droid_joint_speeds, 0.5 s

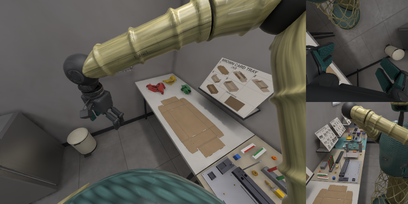R joints 130 -7 88 113 125 70 -67, 314 311 411, 0 0 -100, 0 100 0, 112. Torso joints 774. Base. Head 21 42. Camera 130 30 768, 69 27 -67, 36 -93 0

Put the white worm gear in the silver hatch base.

[0.00, 0.01, 0.00, 0.00, 0.00, 0.00, 0.00, 0.00, 0.000, 0.000, 0.000, -0.229, 0.00, 0.00]
